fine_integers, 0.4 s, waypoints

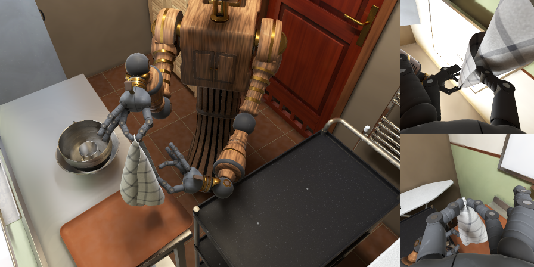R 746 -143 455, 93 19 -31, 21 -98 0, 0, tips 0 -14 146, 23 89 140, 0 4 148, -23 88 140. L 715 -89 223, 16 -91 39, 97 7 -24, 30, tips 0 25 145, 23 -103 129, 0 -23 146, -23 -103 129. Camera 1288 154 1180, -62 -12 -77, -19 98 0
74623,-14307,45476,-24413,-2567,-17631,35,0,-1422,14591,2303,8859,13962,0,382,14797,-2303,8772,13978,71530,-8927,22293,6984,10978,-14510,2951,0,2465,14492,2303,-10290,12888,0,-2256,14646,-2303,-10290,12888

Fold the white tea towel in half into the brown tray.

74621,-14297,45482,-24412,-2567,-17632,0,0,-663,14341,2303,8907,13927,0,-551,14380,-2303,8752,14015,71527,-8925,22295,6983,10979,-14509,2995,0,2432,14511,2303,-10290,12870,0,-2290,14655,-2303,-10290,12870
